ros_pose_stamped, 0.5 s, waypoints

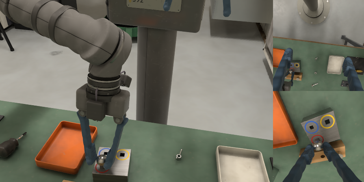R 596 -1 76, 25 0 -97, 2 100 0, 23. L 307 146 332, 0 0 -100, -3 100 0, 124. Camera 958 172 538, -79 -21 -58, -26 96 1
right_pose: {position: {x: 0.5957, y: -0.0008, z: 0.0761}, orientation: {x: 0.008, y: 0.992, z: -0.001, w: 0.127}}
right_gripper: {position: 0.0231}
left_pose: {position: {x: 0.3073, y: 0.1459, z: 0.3321}, orientation: {x: 0.014, y: -1.000, z: 0.001, w: 0.000}}
left_gripper: {position: 0.1240}

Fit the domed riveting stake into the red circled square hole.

right_pose: {position: {x: 0.5956, y: -0.0009, z: 0.0619}, orientation: {x: 0.007, y: 0.992, z: -0.002, w: 0.128}}
right_gripper: {position: 0.0003}
